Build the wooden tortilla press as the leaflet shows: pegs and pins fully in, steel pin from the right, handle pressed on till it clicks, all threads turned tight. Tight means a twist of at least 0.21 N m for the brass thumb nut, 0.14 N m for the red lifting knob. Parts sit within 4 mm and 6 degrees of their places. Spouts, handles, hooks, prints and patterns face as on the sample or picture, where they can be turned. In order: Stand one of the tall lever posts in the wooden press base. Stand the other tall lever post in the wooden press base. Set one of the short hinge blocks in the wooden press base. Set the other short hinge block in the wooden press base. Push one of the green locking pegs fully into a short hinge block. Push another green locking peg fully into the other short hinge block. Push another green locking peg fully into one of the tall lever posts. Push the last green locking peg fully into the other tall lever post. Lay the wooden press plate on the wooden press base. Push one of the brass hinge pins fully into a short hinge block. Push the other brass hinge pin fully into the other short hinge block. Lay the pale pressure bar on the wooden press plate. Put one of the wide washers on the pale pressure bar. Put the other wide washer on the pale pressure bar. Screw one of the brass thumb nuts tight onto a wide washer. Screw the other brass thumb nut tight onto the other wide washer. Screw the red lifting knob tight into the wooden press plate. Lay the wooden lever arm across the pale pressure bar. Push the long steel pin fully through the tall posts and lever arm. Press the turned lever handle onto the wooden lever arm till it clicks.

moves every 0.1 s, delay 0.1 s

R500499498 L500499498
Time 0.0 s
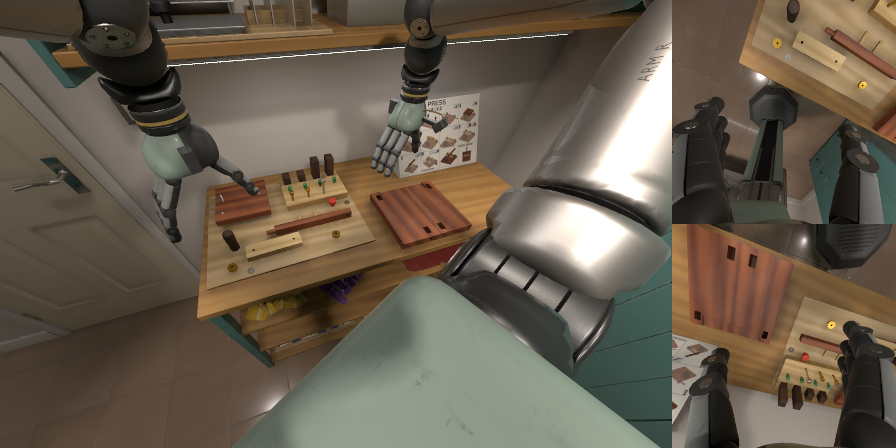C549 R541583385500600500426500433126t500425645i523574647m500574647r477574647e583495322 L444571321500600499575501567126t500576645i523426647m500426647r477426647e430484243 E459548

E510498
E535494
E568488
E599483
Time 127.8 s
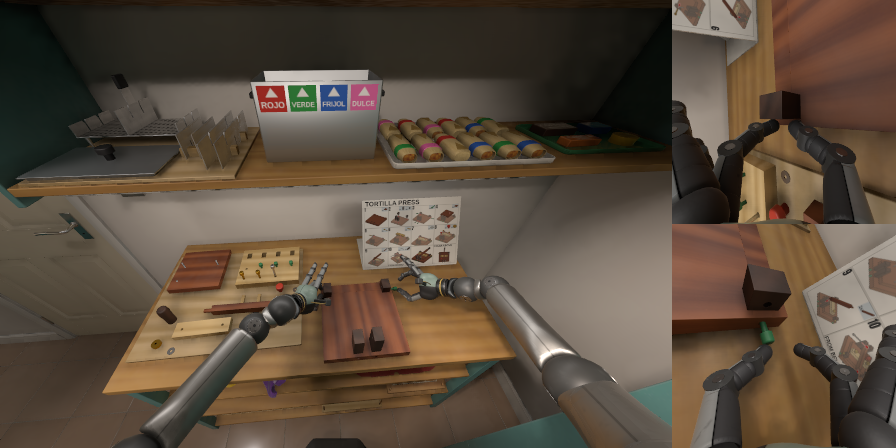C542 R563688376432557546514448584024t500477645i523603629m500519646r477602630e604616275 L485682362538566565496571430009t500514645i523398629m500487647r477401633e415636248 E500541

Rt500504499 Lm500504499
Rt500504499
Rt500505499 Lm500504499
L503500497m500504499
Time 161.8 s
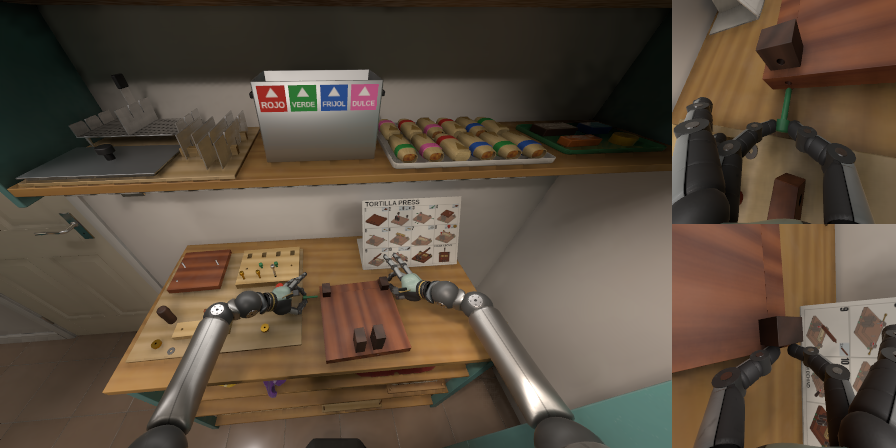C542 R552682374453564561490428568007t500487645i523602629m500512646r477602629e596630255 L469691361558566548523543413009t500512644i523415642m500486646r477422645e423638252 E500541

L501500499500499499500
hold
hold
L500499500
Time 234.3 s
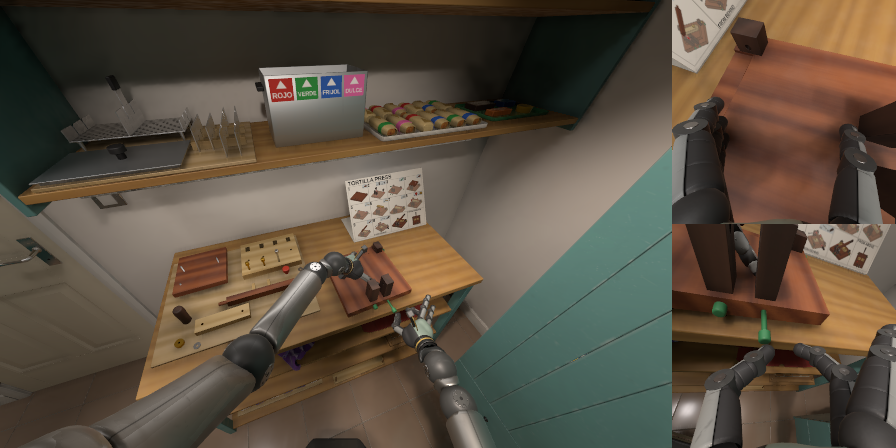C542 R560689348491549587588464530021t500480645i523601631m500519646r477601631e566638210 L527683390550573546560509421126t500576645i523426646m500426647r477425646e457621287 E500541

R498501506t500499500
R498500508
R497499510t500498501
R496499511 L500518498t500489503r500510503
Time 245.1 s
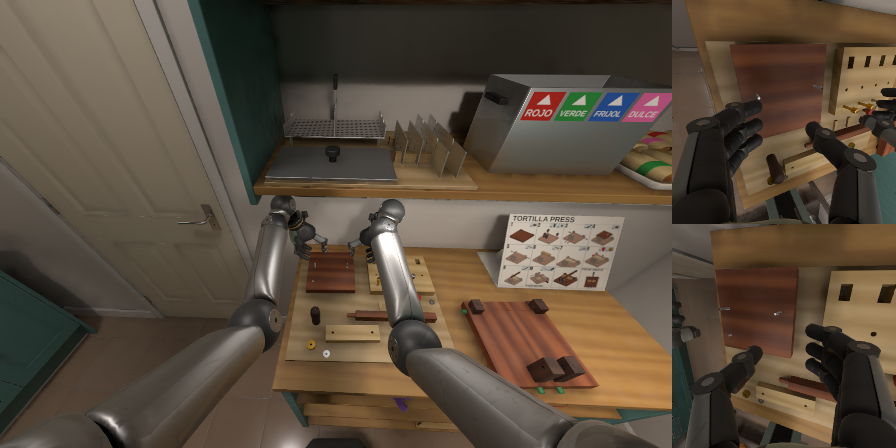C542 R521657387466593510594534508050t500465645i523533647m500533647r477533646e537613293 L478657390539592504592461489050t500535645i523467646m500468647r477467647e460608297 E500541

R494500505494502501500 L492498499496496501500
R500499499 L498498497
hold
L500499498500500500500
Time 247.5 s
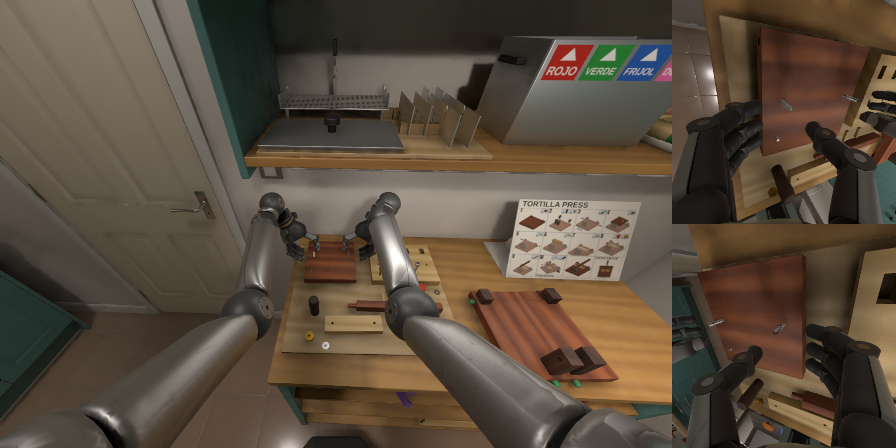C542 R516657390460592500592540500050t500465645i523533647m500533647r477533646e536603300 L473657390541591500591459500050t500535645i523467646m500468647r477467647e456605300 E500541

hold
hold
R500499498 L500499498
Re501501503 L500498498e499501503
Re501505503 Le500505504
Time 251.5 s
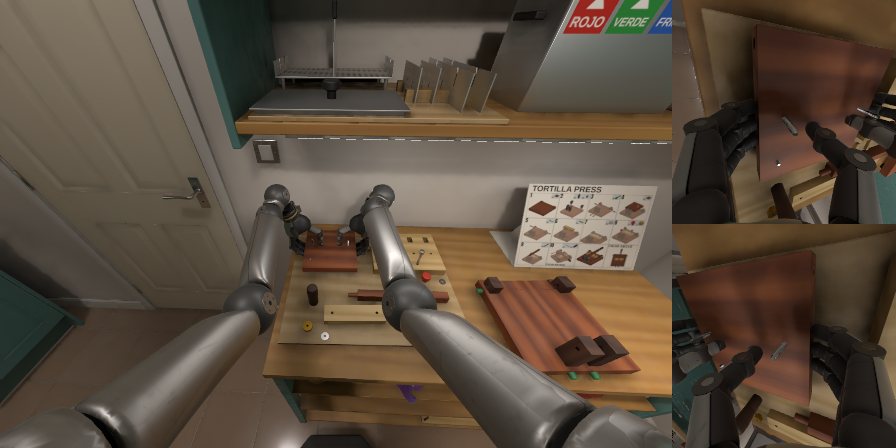C542 R511651392460592500592540499055t500465645i523538647m500538647r477539647e534599303 L476651392539592501592461500056t500535645i523462647m500462647r477462647e458603302 E500541

Ri500488499m500488499r500487499 Li500512499m500512499r500512499
Ri500487499m500487499r500486498 Li500513499m500513499r500513499
Ri500486499m500486499r500485498 Li500514498m500514499r500514498
Ri500485499m500485499r500484498 Li500515498m500515498r500515498
R491500496i500485499m500484498r500484498 L510501497i500516498m500516498r500516498
R491496496i500484498m500484498r500483498 L511497497i500517498m500516498r500517498
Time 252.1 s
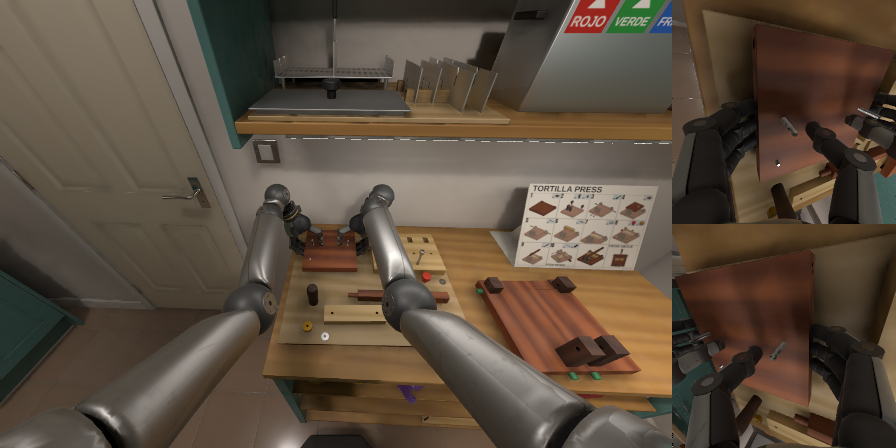C542 R511651392461592500592539499054t500465645i523537647m500537647r477537647e534599303 L476651392539592501592461501055t500535645i523462647m500462647r477462647e458603302 E500541

R490490496i500484498m500483498 L511491497i500518498m500517498
R491480496i500483497r500482497 L512481497i500519497m500518498r500518497
R493473496i500482497m500482497r500481497 L513472497m500519497r500519497
R499471496500498503500m500481497r500480497 L519470497500500499500i500520497m500519497r500520497
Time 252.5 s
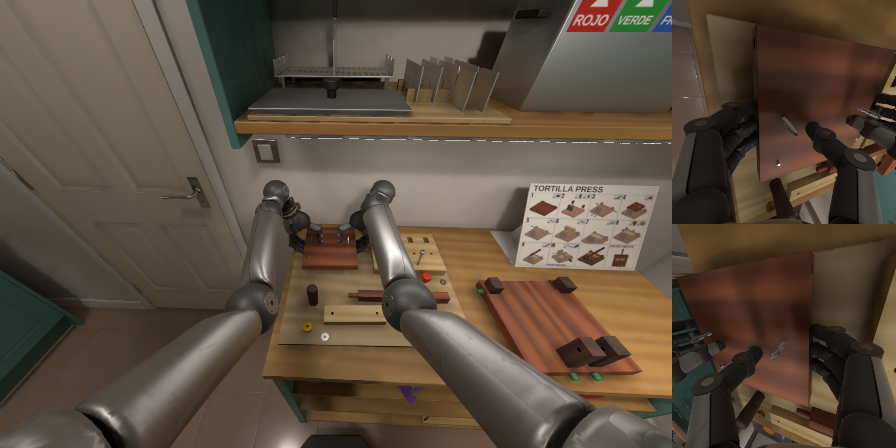C542 R511646392461592500592539499054t500465645i523537647m500537647r477537647e534599302 L476646391539592500592461501055t500535645i523463647m500463647r477463647e459602301 E500541

R504474497i500481497m500480497r500479497 L524473498i500520496m500520497r500520496
R505480498i500481497r500479496 L525480499i500521496r500520496
R503488497m500480496r500479496 L522488498m500520496r500520496
R498493497i500481496 L517494497500500498500i500520496m500520496r500520496
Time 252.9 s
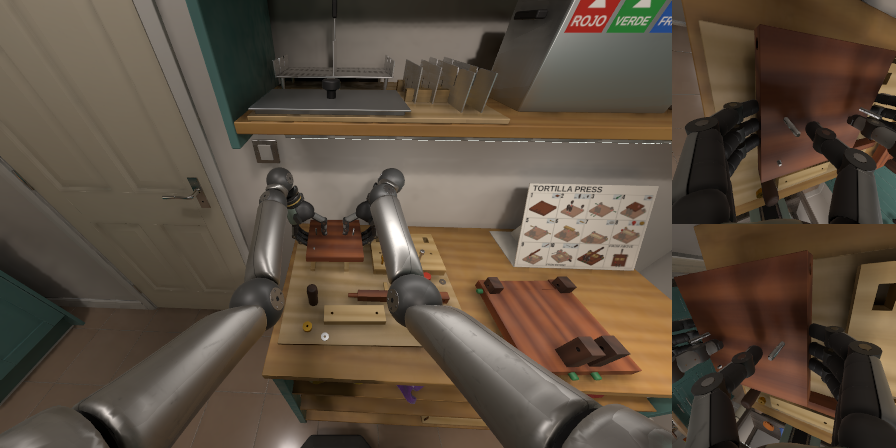C542 R516638393460592500592540500052t500465645i523535647m500535647r477535647e536598304 L480637392538593500593462502053t500535645i523465647m500465647r477465647e462599302 E500541

R492496496m500481496r500479495 L513496497i500520496r500520496
R489497496500498502500m500481496 L511497497501501498500m500519496
Li500519496
hold
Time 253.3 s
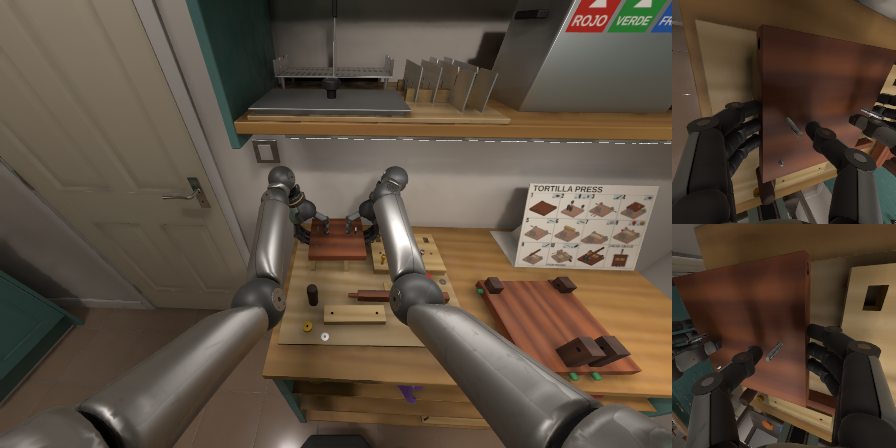C542 R518637393460592500592540501050t500465645i523533647m500533646r477533646e538598304 L481636392538593501593462502051t500535645i523467647m500467646r477467646e463599302 E500541

hold
R489494496e495489502 L512493498e502489503
R489485496e495480502 L512485498e502481503
R489477496e495474502 L512477497e502475502
R489472495e495472502 L512473497e503473502
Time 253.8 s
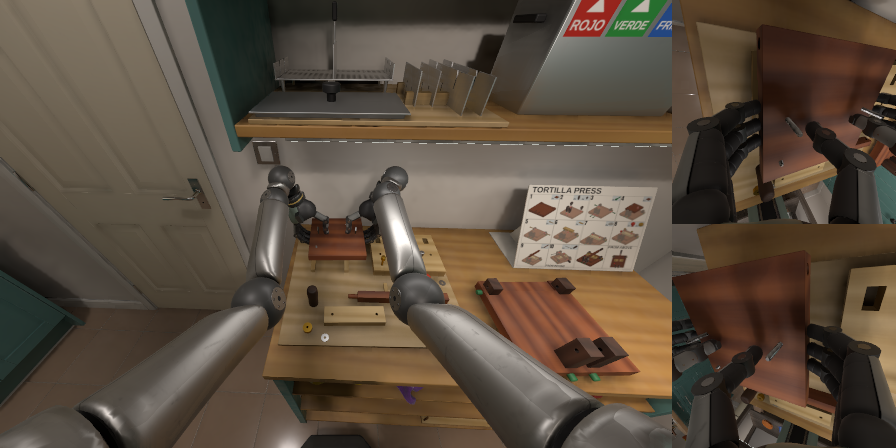C542 R518637393460592500592540501050t500465645i523533646m500533646r477533646e538597304 L481636392538593501593462503050t500535645i523467647m500467646r477467646e463599302 E500541

R489472495r500480496e495472502 L512472497e503473503
R488476496e495473502 L512475497e502473503
R488483496e495474501 L512482498e501475502
R488491495e495482501 L512491498e501484502
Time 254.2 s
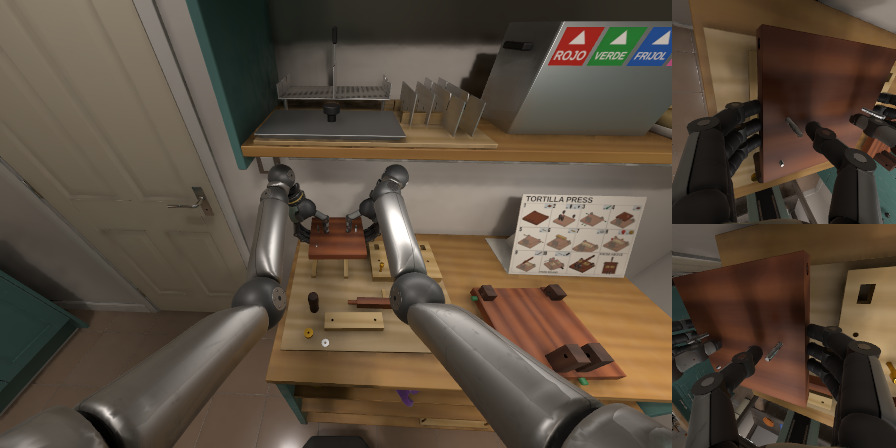C542 R518635393460592500592540501050t500465645i523533646m500533646r477533646e538597305 L481635392538593501593462502050t500535645i523467647m500467646r477467646e463599302 E500541

Re495490501 Le502492502
hold
Rm500482497
R489497496i500484497
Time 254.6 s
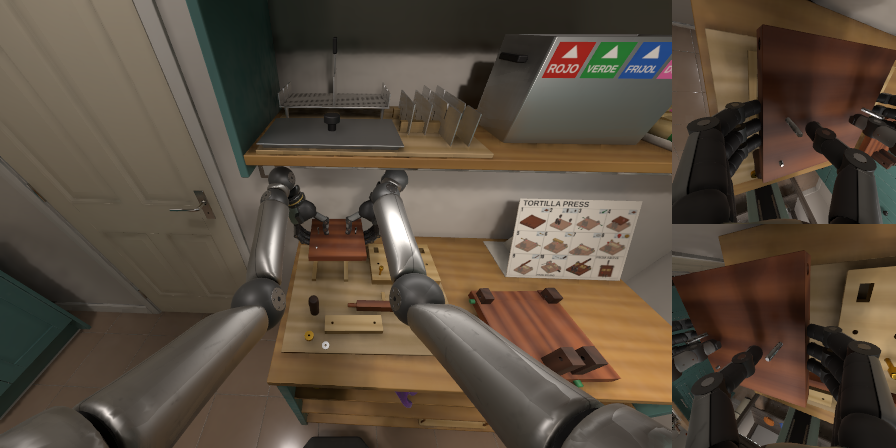C542 R518637393460592500592540501050t500465645i523533646m500533646r477533646e538597304 L481637392538593501593462503050t500535645i523467647m500467646r477467646e463599302 E500541

hold
B499497500
Lm500518497 B497492500
Rr500480497 B494485500
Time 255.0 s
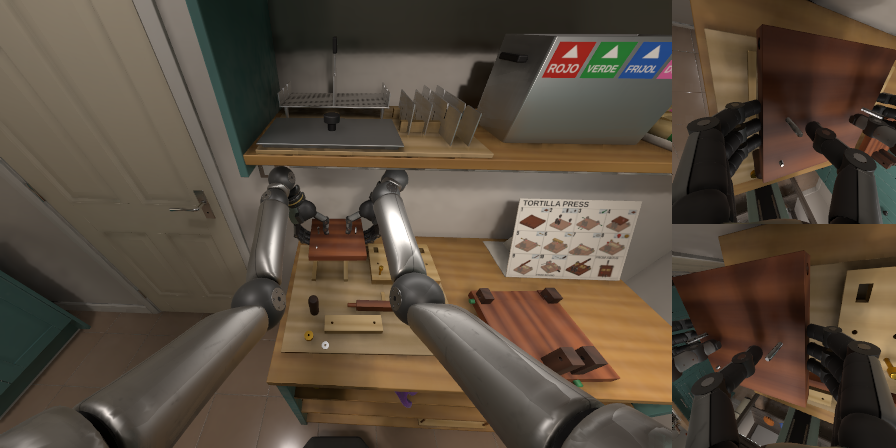C542 R519637393460592500592540501050t500465645i523533646m500533647r477533646e538597304 L481637392538593501593462502050t500535645i523467647m500467646r477467646e463599302 E500541

Rm500483497 B491479501
B489472501
B487466500
Rr500480496 B484460500
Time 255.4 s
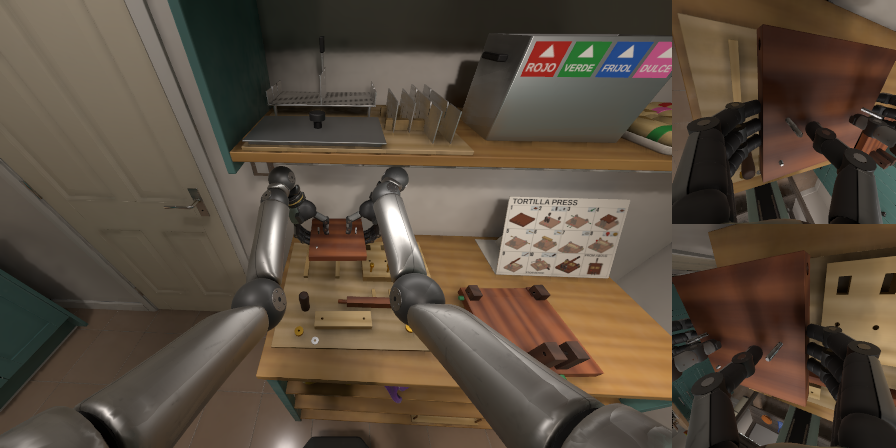C542 R519637392460592500592540501050t500465645i523533646m500533647r477533647e537598305 L482637392538593501593462502050t500535645i523467646m500467647r477467646e462599302 E500541

B482456501
Ri500485497 B480451501
R489497495r500480495 B479447500
B477443500
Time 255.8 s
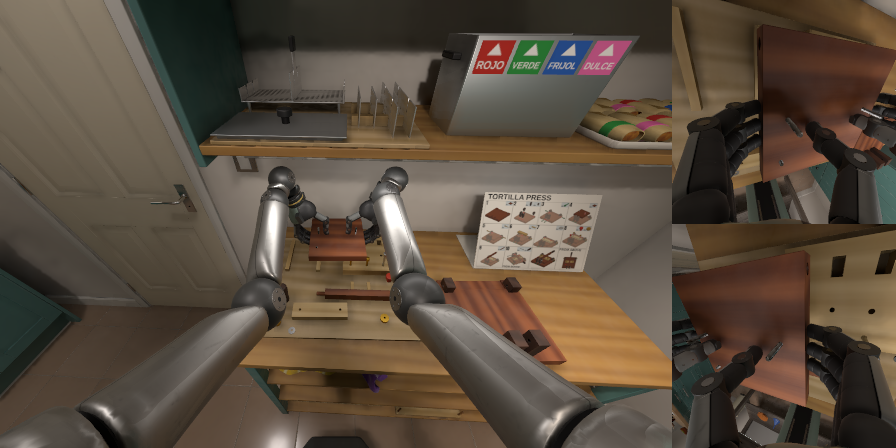C542 R519637392460592500592540501050t500465645i523533646m500533647r477533647e536597305 L481637392538593501593462502050t500535645i523467646m500467647r477467646e461599303 E500541

B476439501
B475437501
B474434501
B473433501
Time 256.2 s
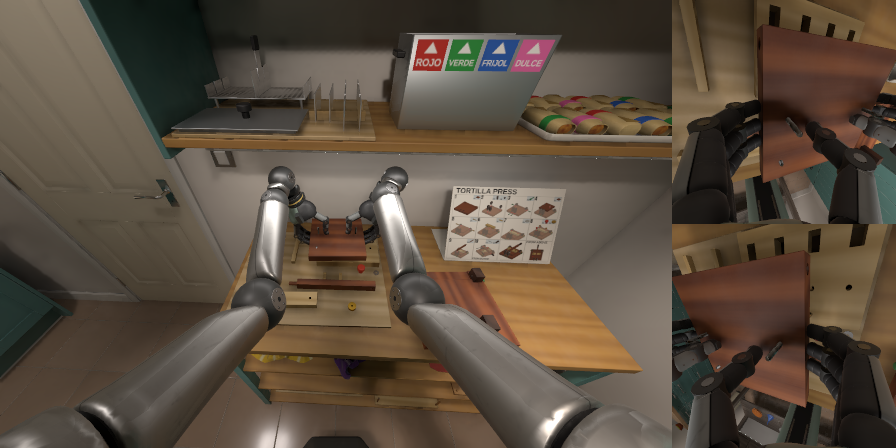C542 R518637393460592500592540501050t500465645i523533646m500533647r477533647e534597306 L481637392538593501593462502050t500535645i523467646m500467647r477467646e459599303 E500541

B473432501
Rr500481495 B473432501
B473432501
B473433501
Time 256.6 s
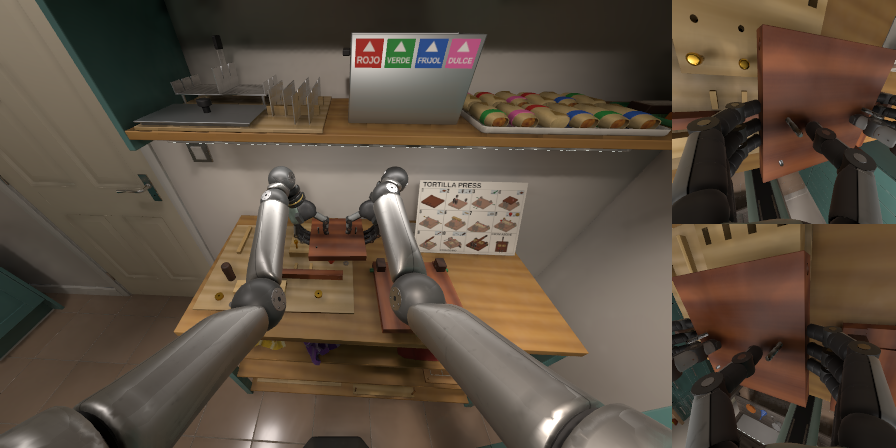C542 R518637393460592500592540501050t500465645i523533646m500533647r477533647e534597306 L481637392538593501593462502050t500535645i523467647m500467647r477467646e459599303 E500541

B474435500
B475438500
Ri500486497m500484496 B476440501
B477443501
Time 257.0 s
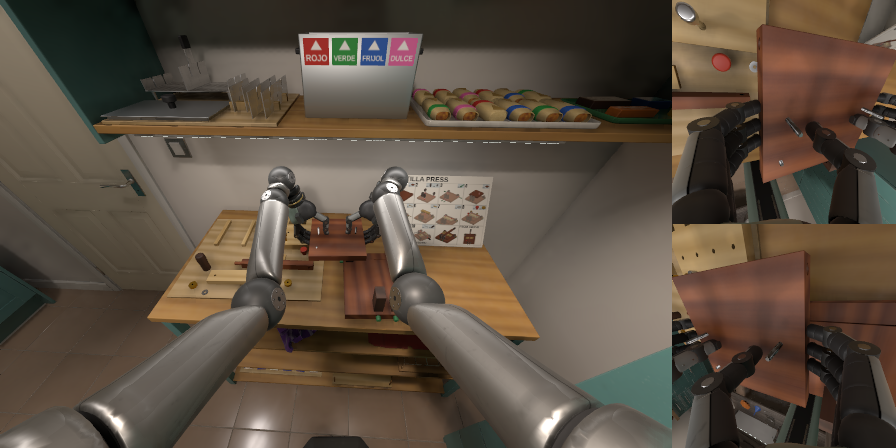C542 R518637393460592500592540501050t500465645i523533646m500533647r477533646e534597306 L481637392537593501593463502050t500535645i523467647m500467647r477467646e459599303 E500541

Ri500486498 Lm500517497 B479447501
Rm500484497 Lm500517496r500518497 B481451500
B482455500
Li500518496 B484461501
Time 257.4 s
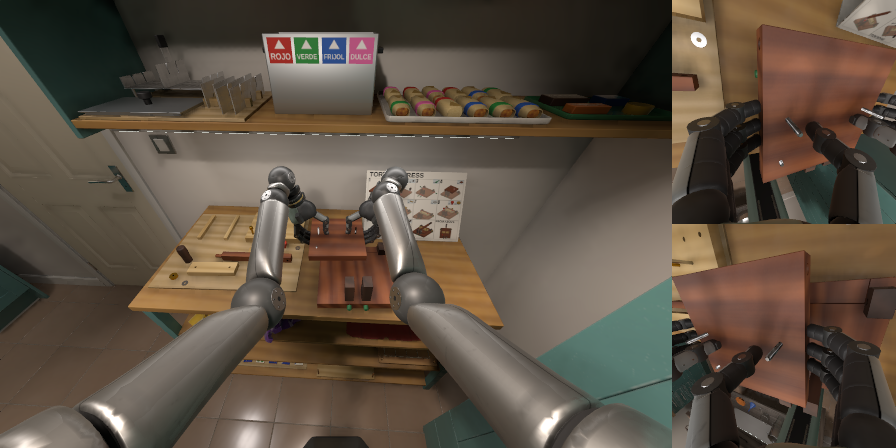C542 R518637393460592500592540501050t500465645i523533647m500533646r477533646e535597306 L481637392537593501593463502050t500535645i523467647m500467647r477467647e460599303 E500541

B487467501
Lr500517496 B489473500
B491479500
B494485500
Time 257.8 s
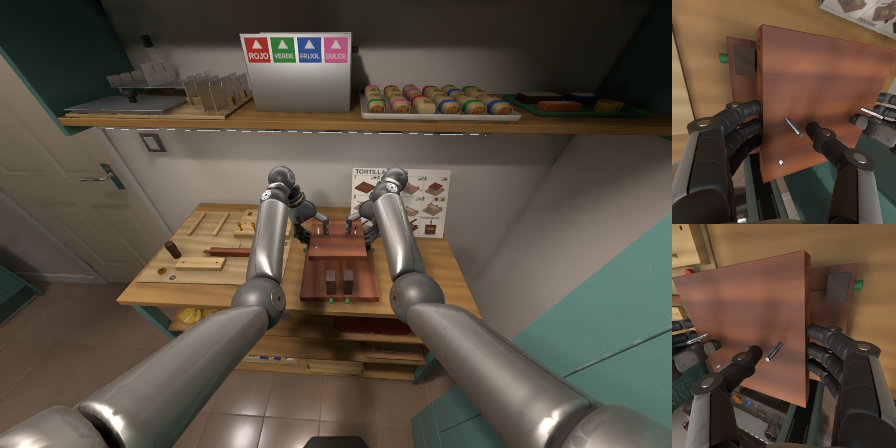C542 R518637393460592500592540501050t500465645i523533647m500533646r477533646e536597305 L481637392537593501593463502050t500535645i523467646m500467646r477467647e461599303 E500541

B497491500
hold
hold
hold
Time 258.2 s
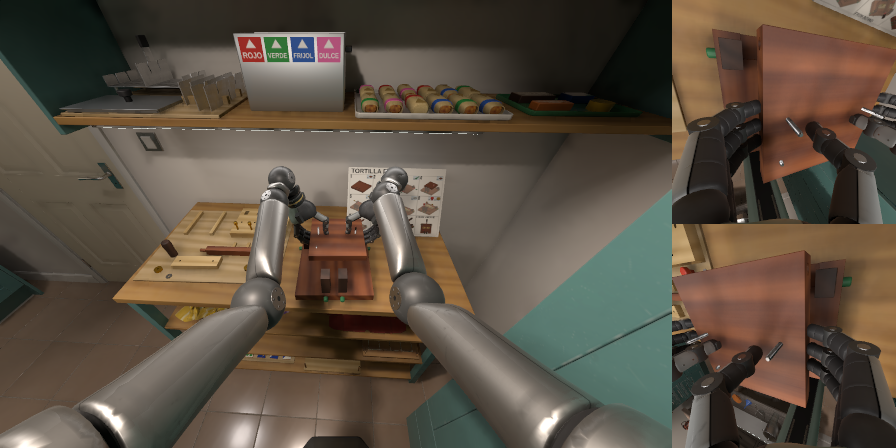C542 R518637393460592500592540501050t500465645i523533647m500533646r477533646e537597305 L481637392537593501593463502050t500535645i523467646m500467646r477467647e462599302 E500541

Ri500486497 Lm500516497
hold
hold
hold
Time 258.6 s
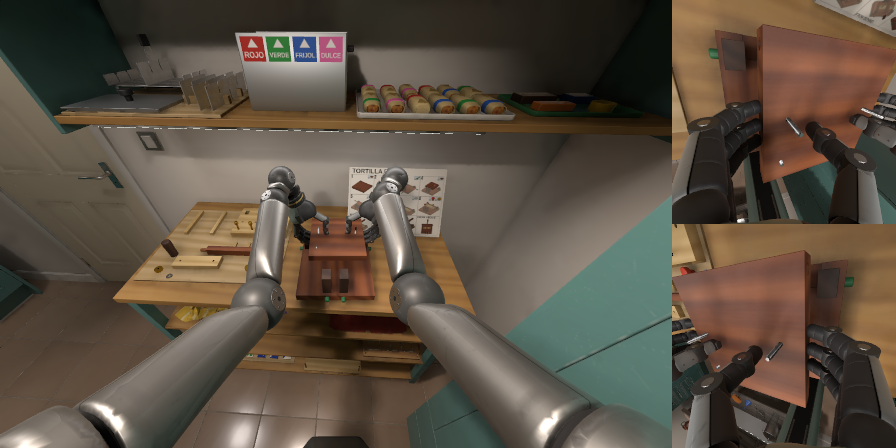C542 R518637393460592500592540501050t500465645i523533647m500533646r477533646e538597304 L481637392538593501593462502050t500535645i523467646m500467646r477467647e463599302 E500541

Rr500480496 Lr500516497
hold
hold
R488498495 L511499497
R487500493500500502500 L509500496
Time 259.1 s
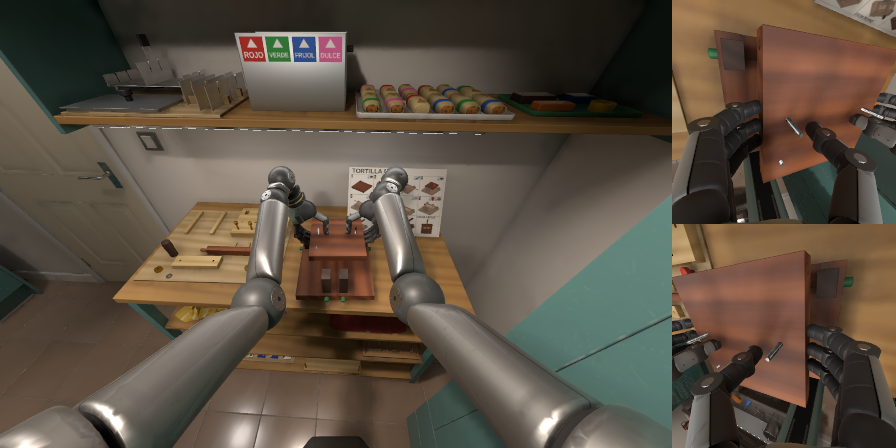C542 R518637393460592500592540501050t500465645i523533646m500533646r477533646e538597304 L481637392538593501593462502050t500535645i523467646m500467646r477467647e463599302 E500541

R487504493 L507505495501502497500
R486510493500500501500 L507512495i500517497m500515497
R487516493500500501500 L507519496501502497500
R488522494i500487498m500484498 L508522497
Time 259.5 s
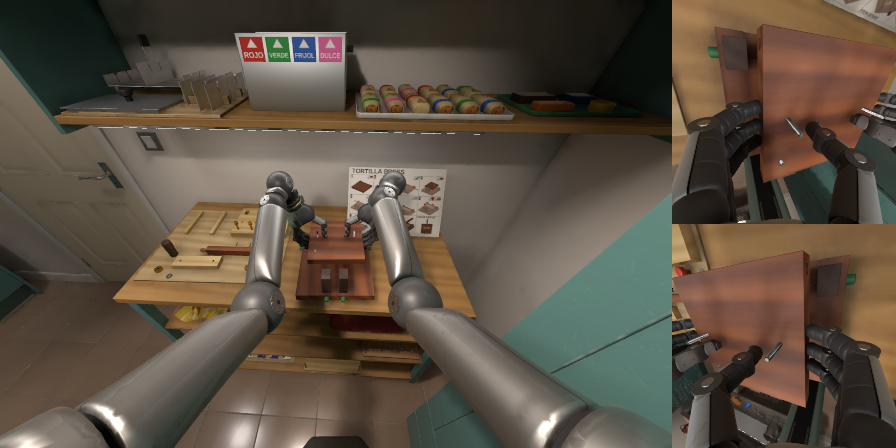C542 R517641392461592501592539500049t500465645i523532646m500533646r477533646e537599303 L480641391539592501592461501050t500535645i523467646m500467646r477467647e462601301 E500541

R490522496 L510521497
R490515496m500485498 L511516497500501498500r500515497
R490507496i500488498 L511509497
R490502496r500482496 Li500516497
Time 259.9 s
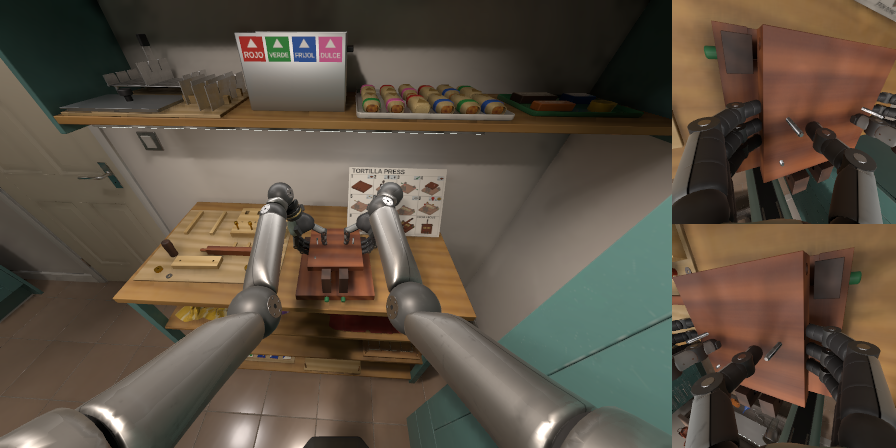C542 R517649391461592501592539500049t500465645i523532646m500532647r477532646e536601302 L479650391539592500592461501050t500535645i523467647m500468646r477468647e460603300 E500541

hold
Rm500486497
Ri500489498 Lr500514497
R490498495 L511499497m500514498
R490501494 L510501495
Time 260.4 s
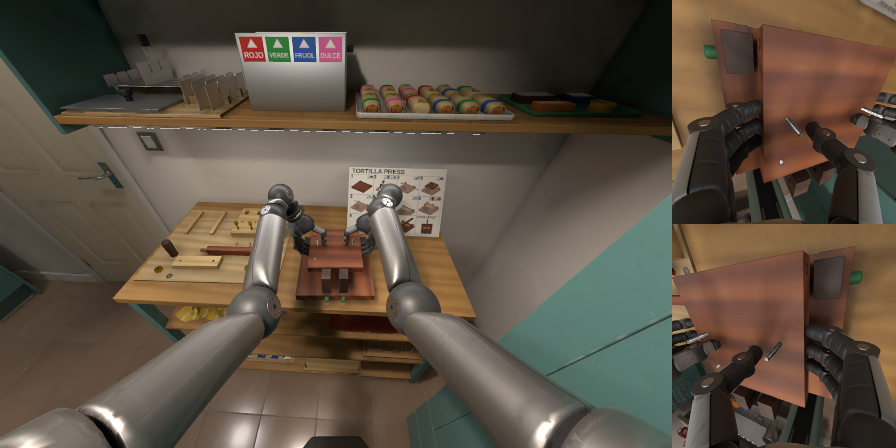C542 R517650391461592501592539500049t500465645i523532646m500532647r477532646e536601302 L479650391539592501592461501050t500535645i523467647m500468646r477468647e460603300 E500541

R490503492500500502500r500483496 L510503494
R490504491m500487497 L510503493
R490503492 L510503494500502498500i500515497m500514497
Ri500490498
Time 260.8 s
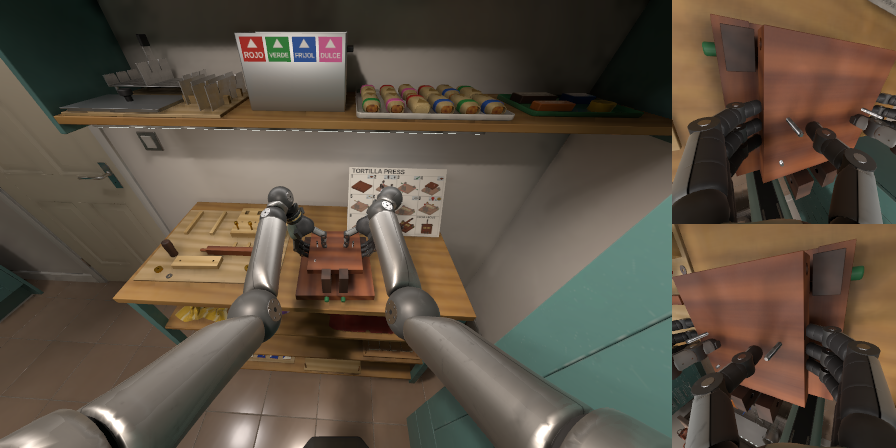C542 R517652390461592501592539499049t500465645i523532646m500532647r477532646e536603300 L479652390539592501592461501050t500535645i523468647m500468647r477467647e460605299 E500541

Lm500513497
hold
Rm500487498 Lr500513497
R490498496m500488498r500484497 L511498497
R491500495 L511500496
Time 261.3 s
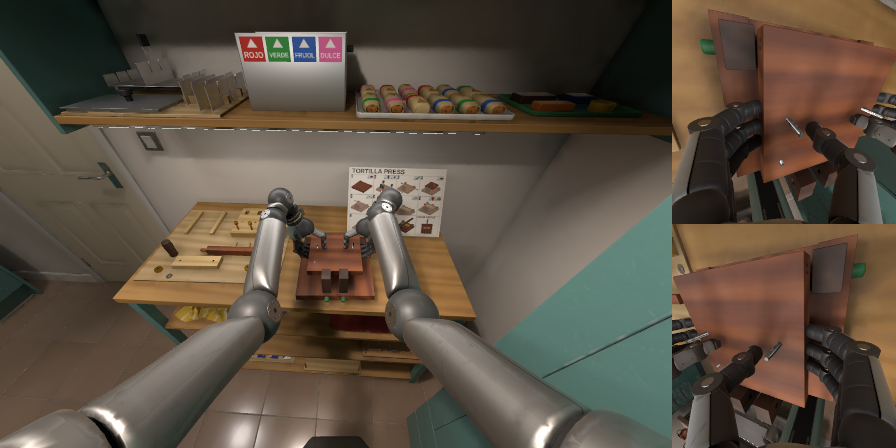C542 R517653389461592501592539499049t500465645i523532646m500532646r477532646e536604300 L479653389540592500592460500050t500535645i523468647m500468646r477468646e460605299 E500541

R491503495i500490499 L511503496i500514497
R490504495 L511504496
R490503496 L510504496
R490503496 L510503497r500513497
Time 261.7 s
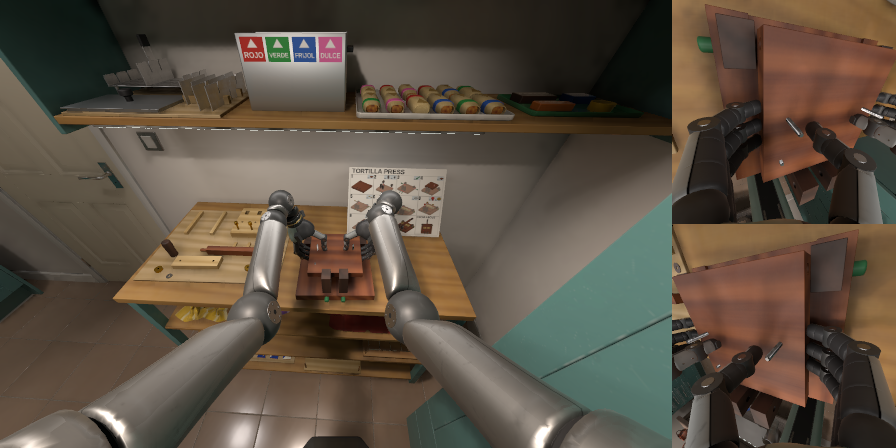C542 R517655389461592501592539499050t500465645i523533647m500533647r477533647e536604299 L479655389540592500592460500050t500535645i523467646m500467646r477467646e460606298 E500541

R490504496 L510503497m500512498
Ri500491499
Rm500488498
Rr500484496 Lr500512498
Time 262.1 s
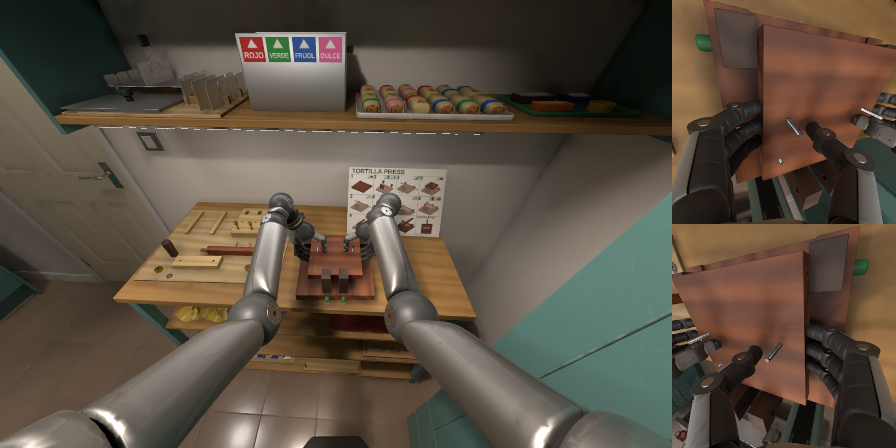C542 R517657389461592501592539499050t500465645i523533647m500533647r477533647e535605299 L479657389540592500592460500050t500535645i523467646m500467646r477468646e460606298 E500541

Ri500490498
Li500513497
R490498496499499501500 L511499496500500498500
R490501496498499501500 L511502497499500498500
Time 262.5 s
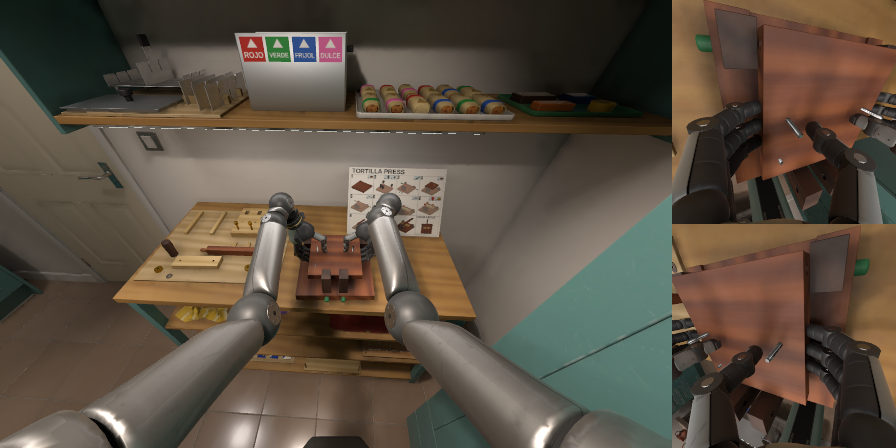C542 R517657389461592501592539499050t500465645i523533647m500533647r477533646e535605299 L479657389540592500592460500050t500535645i523467646m500467647r477467646e460606298 E500541

R490503497497499502500 L511503498498501499500i500514498
R490503497497499502500 L511502498498501499500
R491502497498499502500 L511502497
R491502496r500483496 L511502497
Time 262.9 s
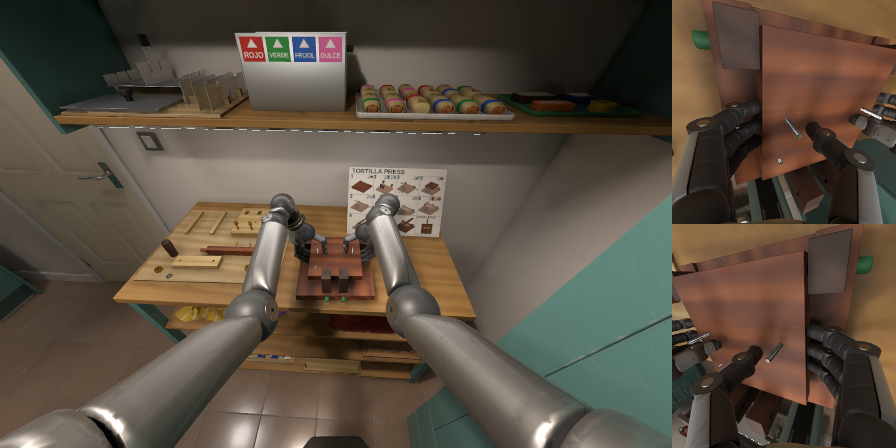C542 R517659389461592497592539498050t500465645i523534647m500533647r477534646e536602301 L480659389539592498592461502051t500535645i523466647m500466647r477467646e459605299 E500541

R490502495 L511502497500501498500
R490502495 L510502497
R490503496 L510503497
R490503496 L511503497m500514498r500513499
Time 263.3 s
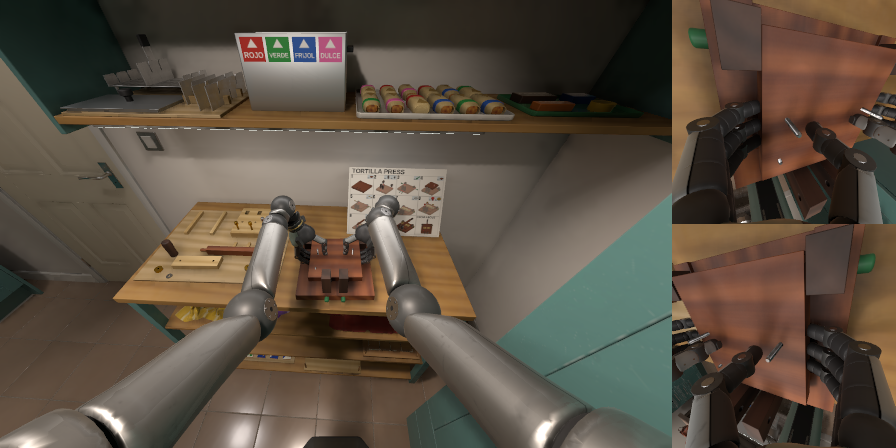C542 R517661389461592497592539498050t500465645i523534647m500533647r477534646e536602301 L480661389540592497592460502051t500535645i523466647m500466647r477467646e458605300 E500541

R490503496 L511503497
R490503495i500489498 L511503497m500514497
Rr500482497 Li500516497
hold
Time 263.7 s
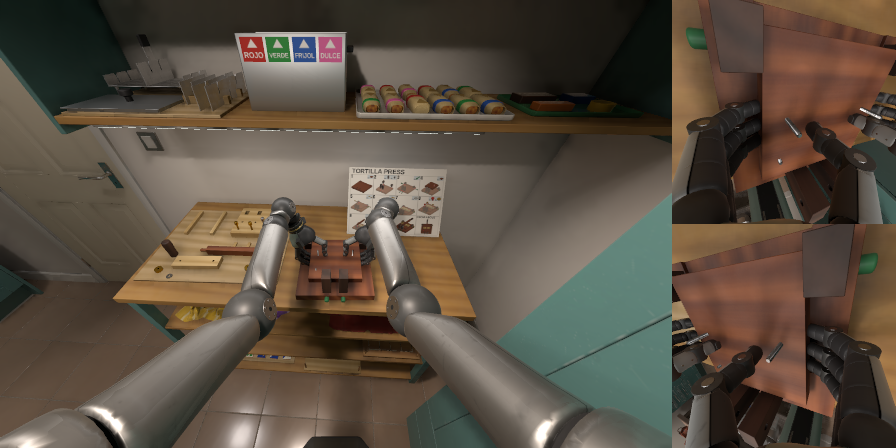C542 R517663389461592497592539498050t500465645i523534647m500534647r477534646e536602301 L480662389539592497592461502051t500535645i523466647m500466647r477467647e458605300 E500541

Lm500514497
Lr500513498
Rt500499500i500490498m500488498r500483497 Lt500501500i500514497m500513497r500512498
R492499496t500498500i500491498r500484497 L509501496t500502500i500513498m500512498r500511499
R494498496m500489498 L507500496i500512498m500511498r500510499
R498495496 L503497497
R501490496i500492498r500485497 L499492497i500510498m500510498r500508499
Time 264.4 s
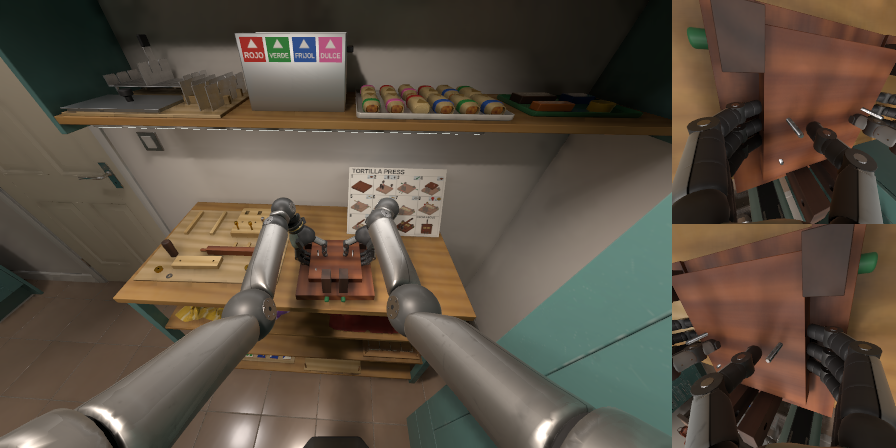C542 R517663389461592497592539498051t500464645i523533646m500533646r477533647e536602301 L479663389539592497592461502051t500536645i523468646m500468646r477468646e457605300 E500541

R504481497m500491499r500487497 L497481497m500508498
R506471497i500496499m500494499r500490497 L496470497i500507499m500506499r500505499
R509466497i500501501m500499500r500497499 L493465498i500503499m500502500r500502499
R513467498i500507502m500508501r500510502 L489466499i500493502m500493502r500493501
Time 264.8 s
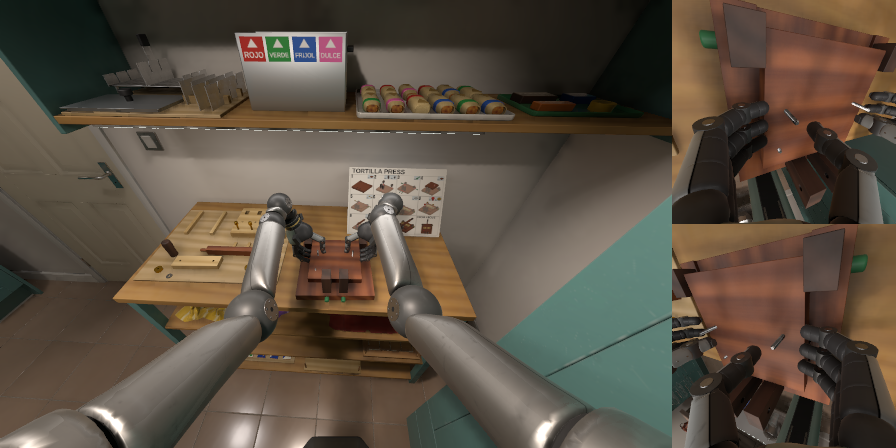C542 R518656388460591497592540499043t500464645i523527645m500525645r477521644e537603301 L478656388541591497591459501044t500536645i523476645m500475645r477474646e459605299 E500541

R513472499i500508502m500510502r500513503 L488472499i500490502m500490502r500491501
R511479499m500508501r500512502 L490479499i500491501
R507488499 L493488499i500494500
R502494498m500502500 Li500497500r500498500
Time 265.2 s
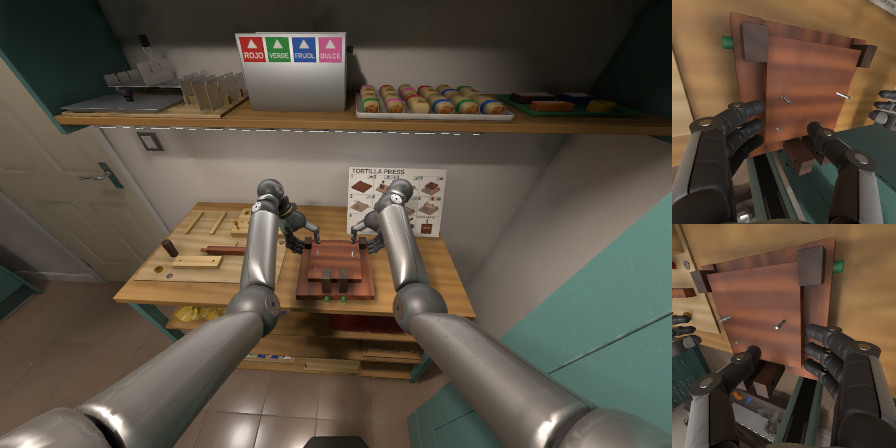C542 R523644389460591497591540498051t500464645i523534647m500533647r477532646e540602302 L473644389541591497591459501052t500536645i523468647m500467647r477467647e460603301 E500541

hold
hold
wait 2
Lt500501500i500498500m500498500r500498501
L500498498t500509503i500485502m500490502r500485502
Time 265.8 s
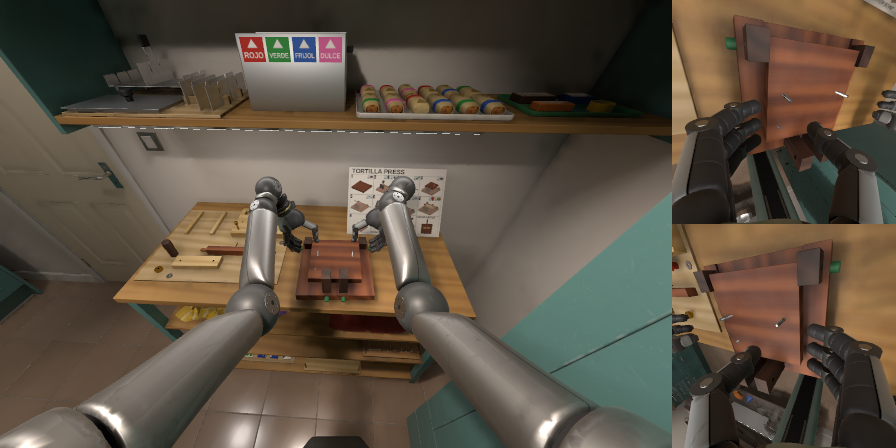C542 R524643389459591497591541498053t500464645i523535647m500535647r477535646e540602303 L472643389541591497591459501053t500536645i523465647m500466647r477465647e459603301 E500541

Lt500523504i500465501m500477503r500466501
Lt500533501i500443487m500468501r500443487
Lt500530497i500453485m500471497r500453485
Lt500520496r500468483
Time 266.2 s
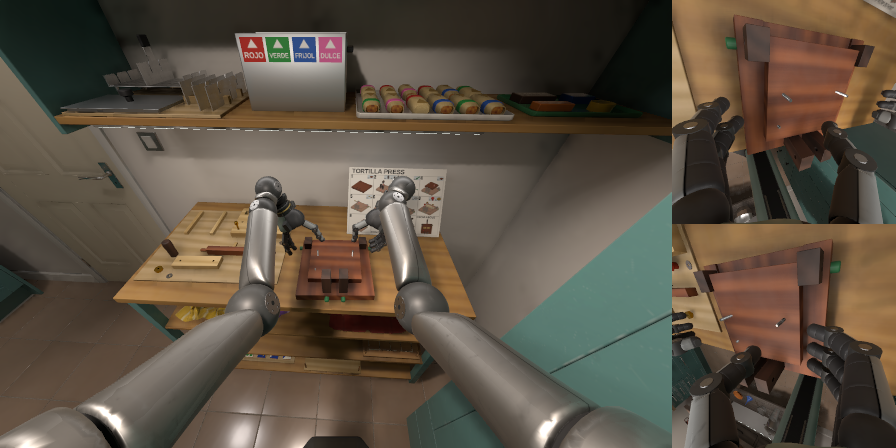C542 R524643389459591497591541498053t500464645i523535647m500535647r477535646e540602303 L472643388541591497591459501104t500561649i523421644m500439650r477421644e459603301 E500541

Lt500511497i500487491r500485489
Li500492493r500492493
Lm500498500
R501498499501500499500 L500498499501501500500t500498499m500503500
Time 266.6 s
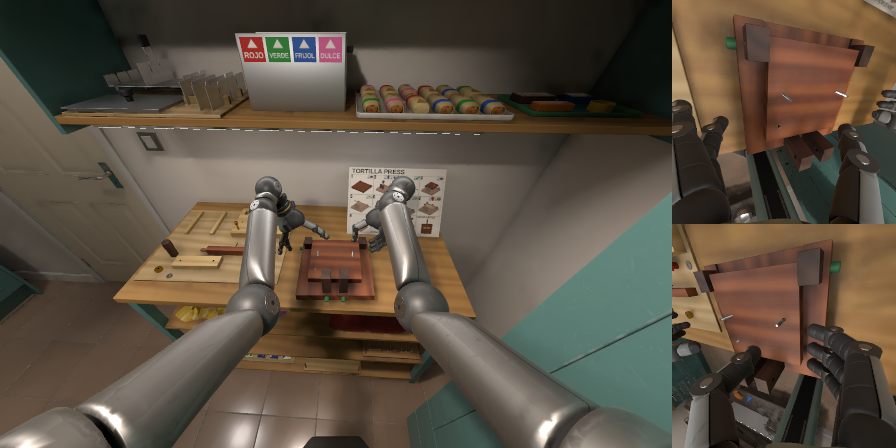C542 R524643389459591497591541498053t500464645i523535647m500535647r477535646e540602303 L472643388541591497591459501126t500575645i523400631m500427646r477399630e459603301 E500541

R502495498504499495500 L500497500504504500500t500494500m500507500
R505491498508498490500 L499495500507509500500t500491500m500511500
R508486497514497484500 L498492500511515500500t500490500m500511500
R509483497517496480500 L498489502515520501500t500490500m500510500
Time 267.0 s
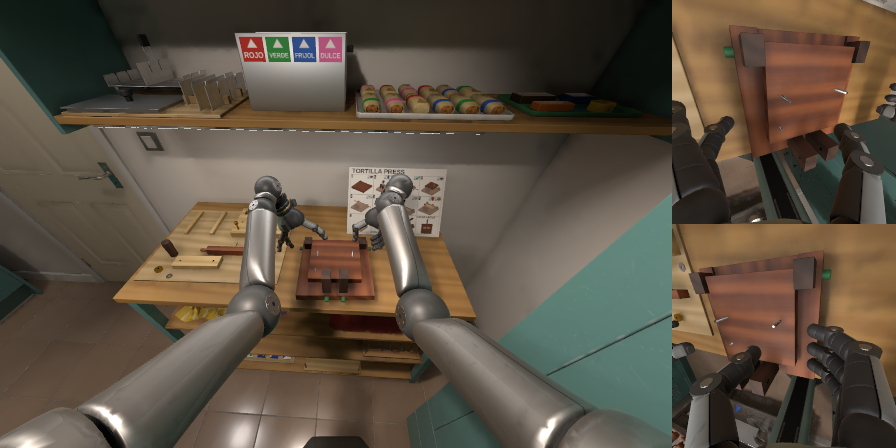C542 R526641389469595504595531503053t500464645i523535647m500535647r477535646e541605301 L472642389541591500591460490115t500568645i523397629m500436647r477398629e460603300 E500541

R508482496517495478500 L498488502518522502500t500492500m500510500
R507484497515496479500 L497489503518523502500t500493499m500511500
R506488498511497484500 L496493505517523503500t500494499m500511500
R504493499506498491500 L495495507517523504500t500493499m500512500
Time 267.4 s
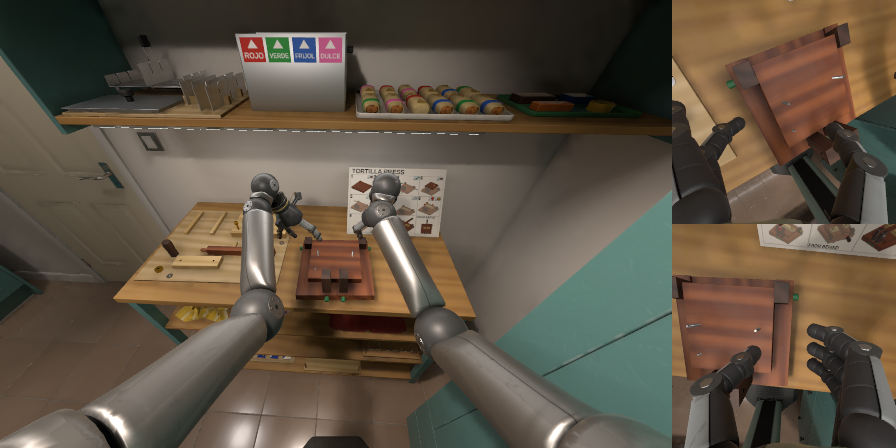C542 R529634389499596527599498513053t500464645i523535647m500535647r477535646e551614296 L471638391539591510582470451092t500558645i523397629m500448647r477398629e462604300 E500541

R501496499503499496500 L494498508517523504500t500492500m500512500
L494499508517522504500t500492500m500512500
L494499508517523505500t500491500m500512500e488498504
L494499508517522507500t500491500m500512500e485498505
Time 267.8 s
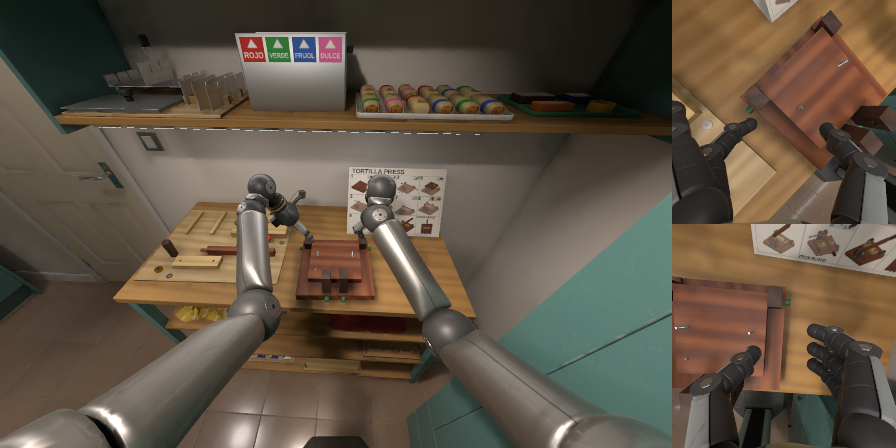C542 R530633389504595531599491514053t500464645i523535647m500535647r477535646e555614295 L468637395538590520561492421071t500551645i523397629m500462647r477398629e460605299 E500541

L493499509517522507500t500491500m500512500e484500504
L494499508516522508500t500491500m500511500e484501503
L493499508516522509500t500491500m500505500e481501503
L494499508517522509500t500489500m500504500
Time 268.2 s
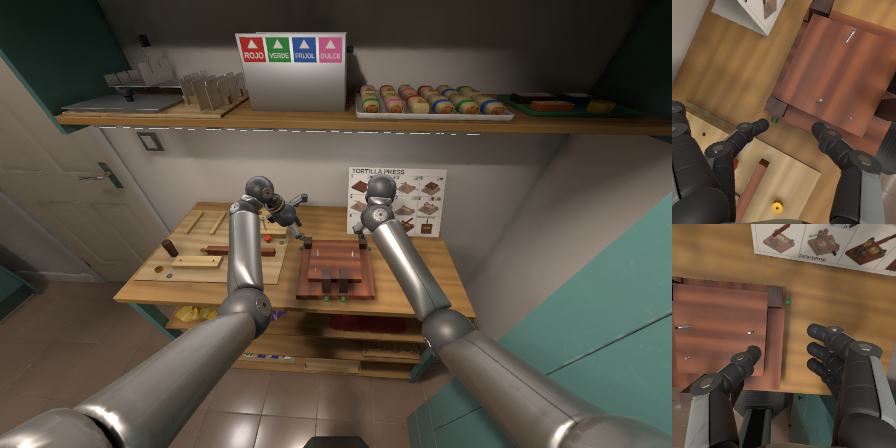C542 R530633389504595530599492514053t500464645i523535647m500535647r477535646e555614295 L466637400535589530531520407047t500541645i523397629m500476647r477398629e455605300 E500541

L493500508516521509500t500488500
L493499508516521510500t500488500
L494499508516522511500t500498499m500504499
L494499508515521512500t500491497i500504503m500516494r500502502
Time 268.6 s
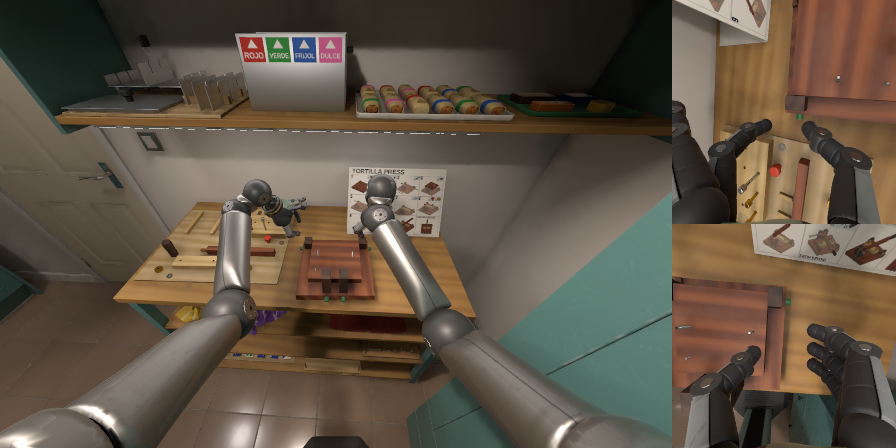C542 R530633389504595530599492514053t500464645i523535647m500535647r477535646e555614295 L463637404533585540495544410033t500529645i523397629m500478647r477398629e447607300 E500541

L494499508515521513500t500497500i500500501m500499500r500499500
L494499508516520513500t500496500m500495501
L493499508516520514500t500500501m500496502r500499500
L493499508515520515500t500498501m500496501
